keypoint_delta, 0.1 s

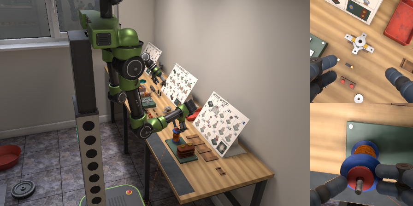R 176 960 1449, -8 99 6, 51 10 -85, 32, tips 0 -25 129, 12 24 131, -12 24 131. L 67 789 1816, 34 91 25, 69 -6 -72, 64, tips 0 41 145, 12 -40 147, -12 -40 146. Base. Camera 1074, 1 47 88, 100 -3 0

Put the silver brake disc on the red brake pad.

R499483501498499503503500496t500498500i500502500m500502499 L494500511503499500493500503t500500500i500499500m500500500
